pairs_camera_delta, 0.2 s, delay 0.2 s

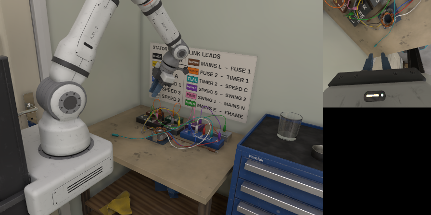R -36 -67 1144, -46 74 49, 35 66 -66, 23. Base. Camera 602, 3 -93 -36

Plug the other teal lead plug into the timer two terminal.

position x=-75 y=+31 z=+29 rotation rx=-8.1 ry=+5.4 rz=+14.5 | base forward=+0 left=+0 turn_left=+0.0
